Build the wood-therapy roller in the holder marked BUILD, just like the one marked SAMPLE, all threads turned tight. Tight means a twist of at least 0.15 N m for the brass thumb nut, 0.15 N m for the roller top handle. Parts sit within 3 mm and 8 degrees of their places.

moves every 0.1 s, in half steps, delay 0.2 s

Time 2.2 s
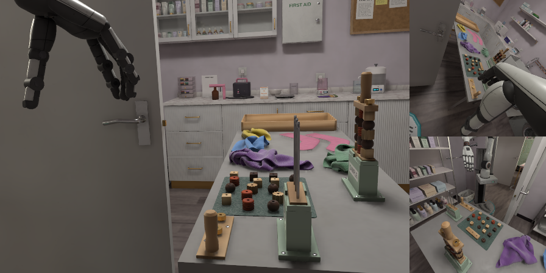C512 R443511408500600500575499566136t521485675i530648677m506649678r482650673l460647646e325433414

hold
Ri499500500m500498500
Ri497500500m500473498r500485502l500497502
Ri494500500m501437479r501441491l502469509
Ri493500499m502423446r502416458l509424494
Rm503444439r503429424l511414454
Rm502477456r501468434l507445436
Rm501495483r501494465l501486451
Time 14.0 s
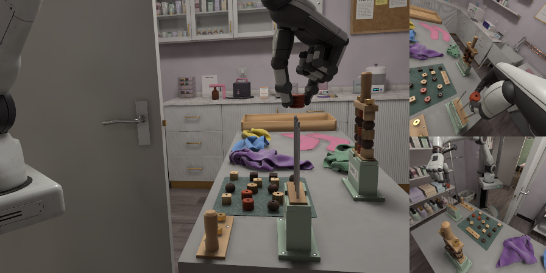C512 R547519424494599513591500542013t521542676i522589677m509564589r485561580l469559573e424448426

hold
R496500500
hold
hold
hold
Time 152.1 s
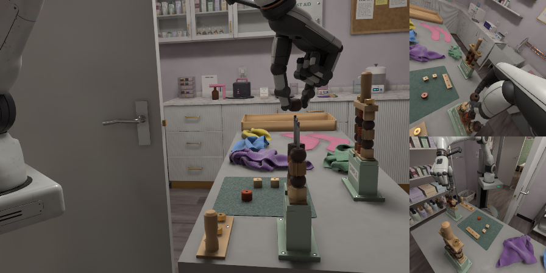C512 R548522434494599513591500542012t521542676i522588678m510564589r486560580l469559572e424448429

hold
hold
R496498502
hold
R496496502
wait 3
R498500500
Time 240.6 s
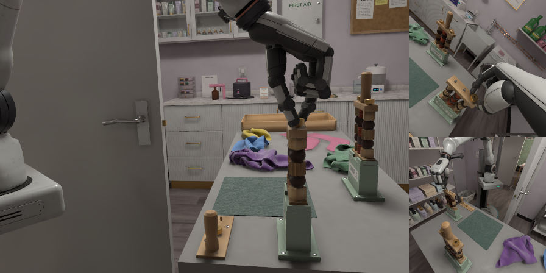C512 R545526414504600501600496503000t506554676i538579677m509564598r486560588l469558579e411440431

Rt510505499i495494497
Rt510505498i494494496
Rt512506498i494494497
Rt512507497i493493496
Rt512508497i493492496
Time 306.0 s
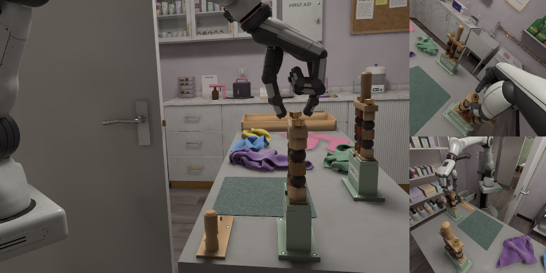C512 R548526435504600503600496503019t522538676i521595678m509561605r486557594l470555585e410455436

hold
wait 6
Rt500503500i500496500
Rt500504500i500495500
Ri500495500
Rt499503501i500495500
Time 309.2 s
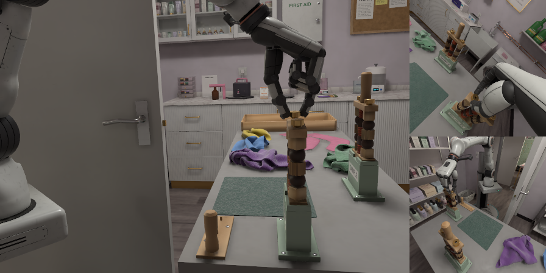C512 R548526435504600501600496503009t521545677i522586678m510564590r486561580l469559573e410455437

hold
Rt501508498i501492498m500500501r500499501l500500501
Rt500498500i500502500m500500503r500499503l500499502
Rt499495500i501505500m500499504r500499503l501499503
Rt494496500i506503500m500500504r500499503l501499503
Rt488501500i512499500m500500503r500499503
Rt484507500i515494500m500500503l500500502
Rt486509500i512492500r500500502
Rt495509500i505491499m500500502r500500502l501500502
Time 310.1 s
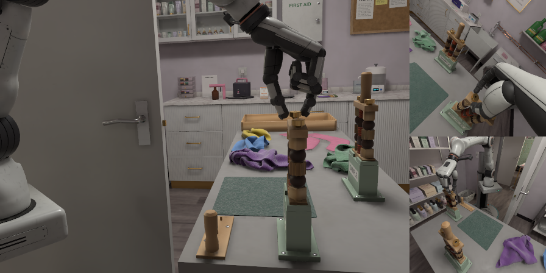C512 R548526435504600501600496503013t512542677i531589679m510564595r486559584l469558576e410455437

Rt504510499i498490498
Rt509511499i494488497m500500501
Rt510506500i494492498m500500501r500500501l500500501
Ri495493498
R498500498t510505499i495494497m500500501
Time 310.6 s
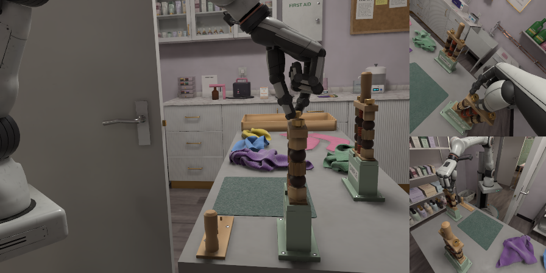C512 R548526435504600501600496503000t505553677i538578678m510564597r486559587l470558578e410455437

Rt511506498i495493497
Rt511506497i493493496
Rt512507497i493492496m500500501r500500501
Rt511508497i493492496l501500501
Rt510510497i494491497
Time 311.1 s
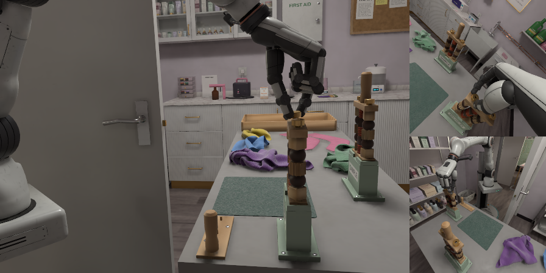C512 R548526435504600501600496503004t512548677i531583679m510564598r486559587l469558579e410455437

Rt509511497
Rt503500500i497501500
Rt501497500i499503500
Rt500495500i500504500
Rt497497500i503503500
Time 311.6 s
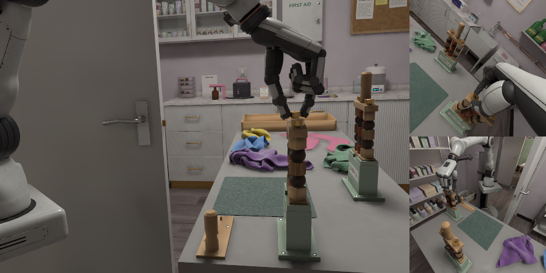C512 R548526435504600501600496503010t521545677i522587679m510564599r486559588l470558580e410455437

Rt490500500i509500500
Rt484505500i514495500
Rt484509500i514492500
Rt492509499i508491499
Rt501510499i500491498
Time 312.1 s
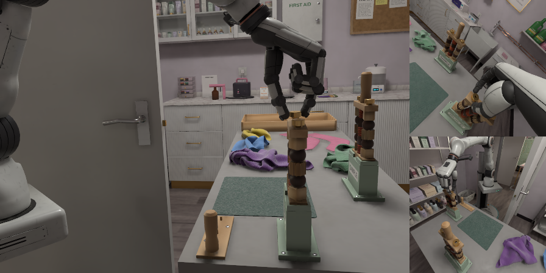C512 R548526435504600501600496503010t508544677i534587679m510564599r486559588l470558580e410455437

Rt508511499i495489497
Rt509510499i494489497
Rt509505500i495492498
Rt510505499i496493497
Rt511504499i495493497
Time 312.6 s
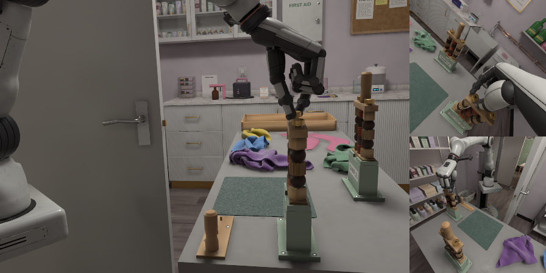C512 R548526435504600501600496503000t505554677i537579678m510564599r486559588l470558580e410455437

Rt511505498i494493497
Rt512506498i493493497
Rt512508497i493492496
Rt512509497i494492496
Rt511511497i495491497
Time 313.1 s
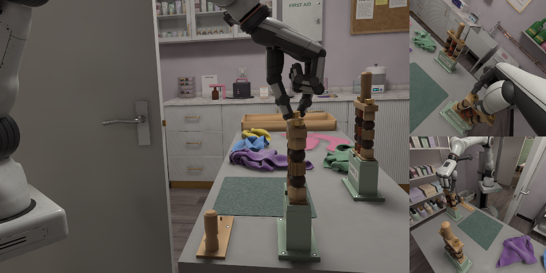C512 R548526435504600501600496503006t514546677i529584679m510564599r486559588l470558580e410455437

hold
Rt503499500i498502500
Rt501496500i500504500
Rt498496500i501504500
Rt493498500i507502500
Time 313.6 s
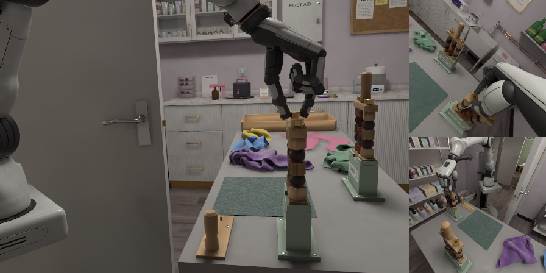C512 R548526435504600501600496503010t521544677i522587679m510564599r486559588l470558580e410455437

Rt486503500i512497500
Rt484507500i515493500
Rt489509499i511491499
Rt497510499i503491499
Rt505511499i496490498
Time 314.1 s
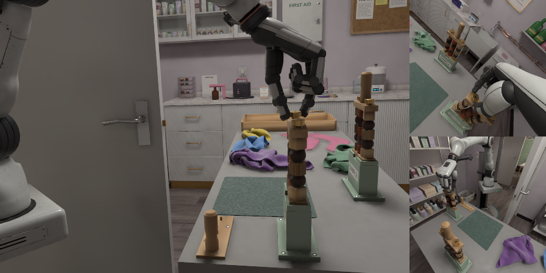C512 R548526435504600501600496503008t505546677i537585679m510564599r486559588l470558580e410455437

Rt509511499i494489497
Rt510506500i495492498
hold
Rt510505499i495493497
Rt511505498i494493496
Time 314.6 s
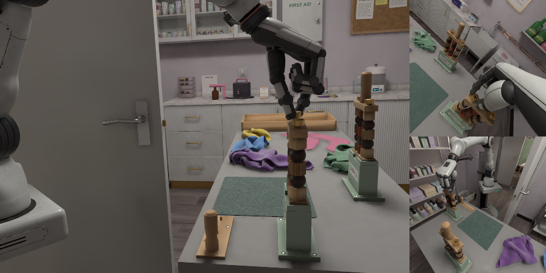C512 R548526435504600501600496503000t506553677i536580679m510564599r486559588l470558580e410455437

Rt512505498i493493496
Rt513507497i493492496
Rt513508497i494491496
Rt512510497i495490497
Ri497490497
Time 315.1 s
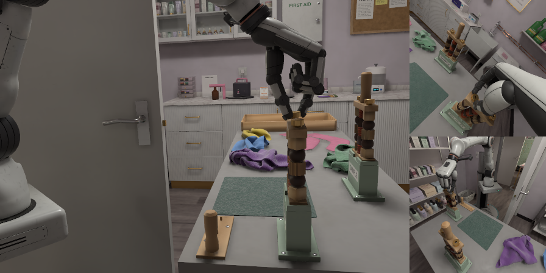C512 R548526435504600501600496503007t514547677i528585679m510564599r486559588l470558580e410455437

Rt503499500i497501500
Rt501496500i499504500
Rt500495500i500505500
Rt496497500i504503500
Rt489501500i510499500
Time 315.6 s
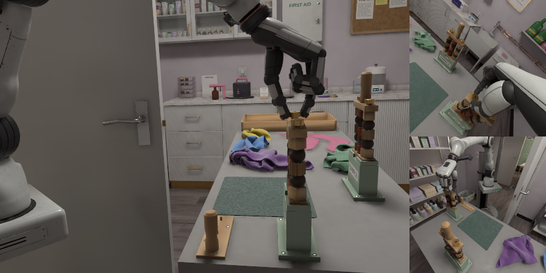C512 R548526435504600501600496503012t521543677i523588679m510564599r486559588l470558580e410455437

Rt484506500i515494500
Rt485509500i513491500
Rt493510499i506491499
Rt502511499i498490498
Rt508511499i494489497
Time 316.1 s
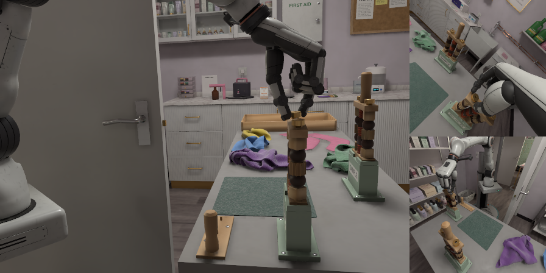C512 R548526435504600501600496503005t503547677i539583679m510564599r486559588l470558580e410455437

Rt510507500
Rt510505500i496493498
Rt510505499i495493497
Rt510505499i494493497
Rt511506498i493493496
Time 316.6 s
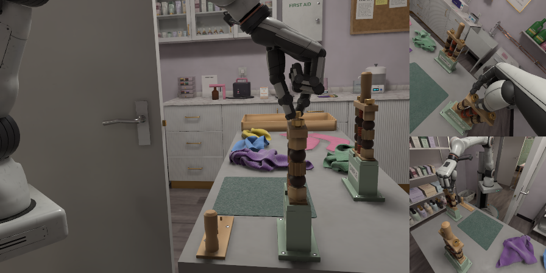C512 R548526435504600501600496503000t508551677i536580679m510564599r486559588l470558580e410455437

Rt512507497i494492496
Rt512508497i494492496
Rt511510497i494491497
Rt510511497i495490497
Rt504500500i496501500
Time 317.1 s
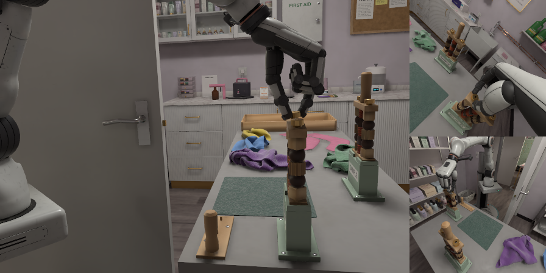C512 R548526435504600501600496503007t517546677i526585678m510564599r486559588l470558580e410455437

Rt502497500i499502500
Rt501495499i500504499
Rt498497499i502503499
Rt492499500i508501500
Rt486504500i514496500
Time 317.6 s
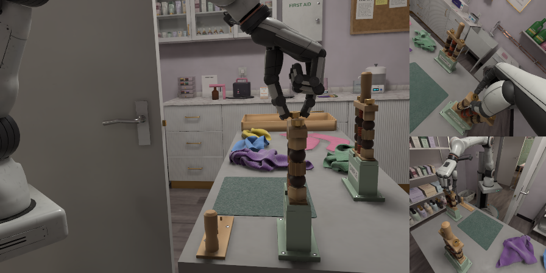C512 R548526435504600501600496503014t521541677i523589678m510564599r486559588l470558580e410455437

Rt484508500i515492500
Rt490509500i510491500
Rt498510500i501491499
Rt506511499i495490498
Rt509511499i493489497
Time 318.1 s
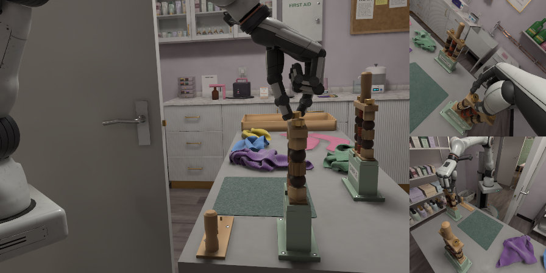C512 R548526435504600501600496503003t503549677i540582678m510564599r486559588l470558580e410455437

Rt509505500i495492498
Rt510505500i496493498
Rt511505499i496493497
Rt511505498i494493496
Rt512506497i493493496
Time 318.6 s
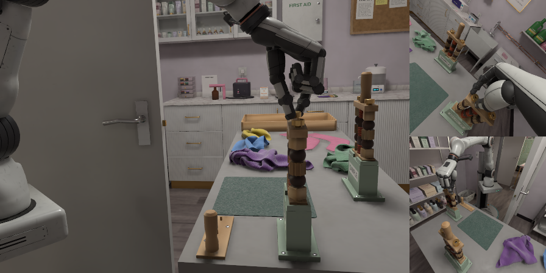C512 R548526435504600501600496503000t507552677i536580679m510564599r486559588l470558580e410455437

Rt512507497i493493496
Rt512509497i494491497
Rt511510497i495491497
hold
Rt503499500i497501500
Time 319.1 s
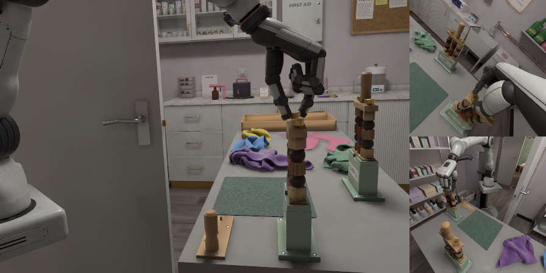C512 R548526435504600501600496503008t517546677i526585679m510564599r486559588l470558580e410455437

Rt501496500i499504500
Rt499496500i500505500
Rt495498499i506502499
Rt488502500i512498500
Rt484507500i515493500
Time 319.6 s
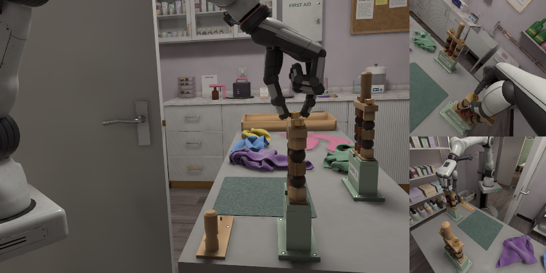C512 R548526435504600501600496503014t520541677i523590679m510564599r486559588l470558580e410455437

Rt486509500i512492500
Rt495510499i504491499
Rt504511499i497490498
Rt509511499i494489497
Rt510506500i495492498
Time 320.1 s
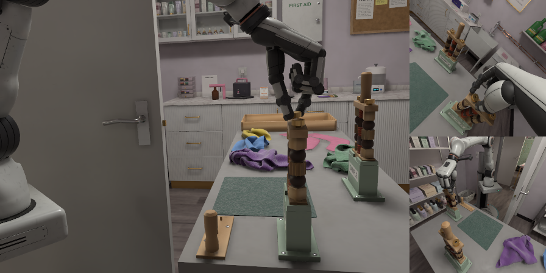C512 R548526435504600501600496503000t503551677i539580678m510564599r486559588l470558580e410455437

hold
Rt510505499i495493497
Rt511505499i494493497
Rt512505498i493493496
Rt513507497i493493496
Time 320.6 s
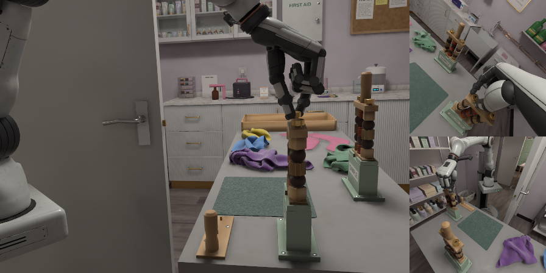C512 R548526435504600501600496503000t507551677i535581679m510564599r486559588l470558580e410455437

Rt513508497i493492496
Rt512510497i494491497
Rt509511497
Rt503500500i497500500
Rt501497500i499503500
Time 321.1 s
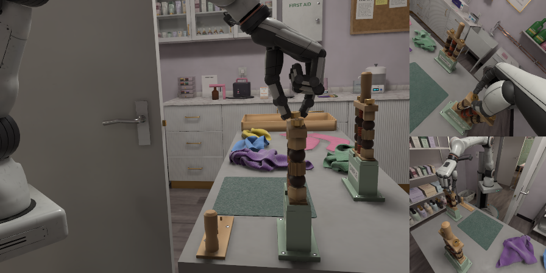C512 R548526435504600501600496503008t519546677i524586678m510564599r486559588l470558580e410455437

Rt501495500i500504500
Rt497497500i503503500
Rt490500500i509500500
Rt484505500i514495500
Rt485509500i515492500
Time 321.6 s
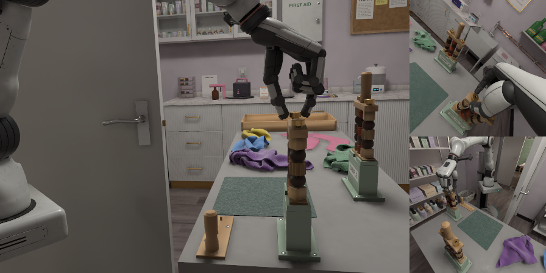C512 R548526435504600501600496503014t517541677i526590679m510564599r486559588l470558580e410455437

R498500500t492509499i508492499
Rt501510499i500491498
Rt508511499i495489497
Rt509510499i494489497
Rt509506500i495492498
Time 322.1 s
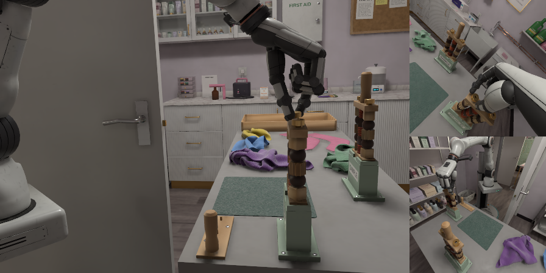C512 R548527435504600501600496503000t504553677i539580678m510564599r486559588l470558580e410455437

Rt510505499i495493497
Rt511505499i495493497
Rt512506498i494493497
R496498500t512507498i493493497
Rt512508497i493492496
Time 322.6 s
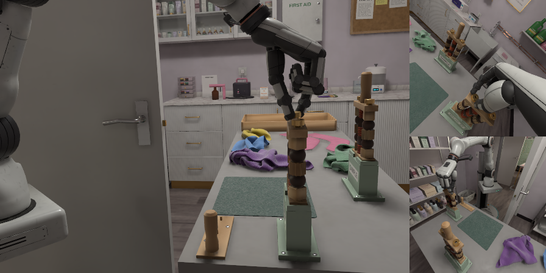C512 R548527435504600501600496503002t509550677i534581679m510564599r486559588l470558580e410455437

Rt511509497i493491496
Rt510511496
hold
Rt502498500i498502500
Rt501496500i499505500
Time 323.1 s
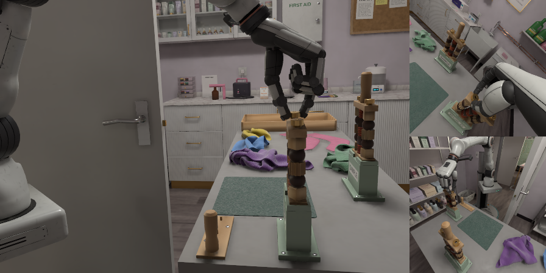C512 R548527435504600501600496503008t519545677i523585678m510564599r486559588l470558580e410455437

Rt500496500i501505500
Rt494498500i507502500
Rt487503500i513497500
Rt484508500i515493500
Rt488509500i511491500
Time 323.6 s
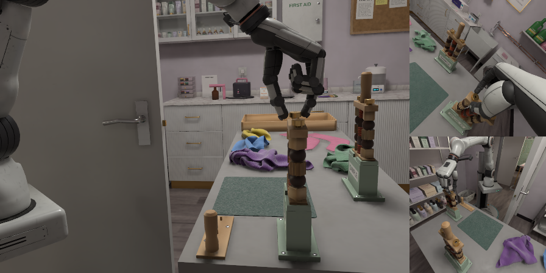C512 R548526435504600501600496503015t517541677i527590678m510564599r486559588l470558580e410455437

Rt497509499i503491499
Rt505511499i496490498
Rt509511499i494489497
Rt509506500i495492498
Rt509505500
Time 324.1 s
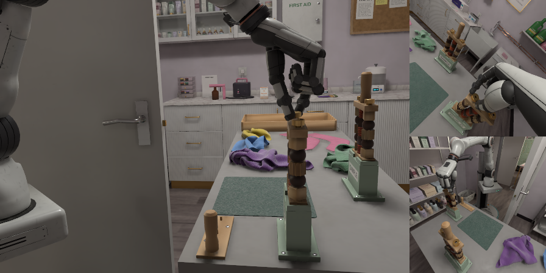C512 R548527435504600501600496503000t505553677i538579678m510564599r486559588l470558580e410455437

Rt510505499i495493497
Rt511505498i494493496
Rt512506497i493493496
Rt512507497i493492496
Rt511509497i493492497
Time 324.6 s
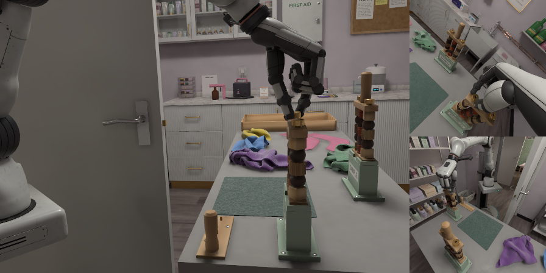C512 R548526435504600501600496503002t510549677i533582679m510564599r486559588l470558580e410455437

Rt510510497i494491497
Rt509511497
Rt503499500i497501500
Rt502497500i499504500
Rt500496500i500505500
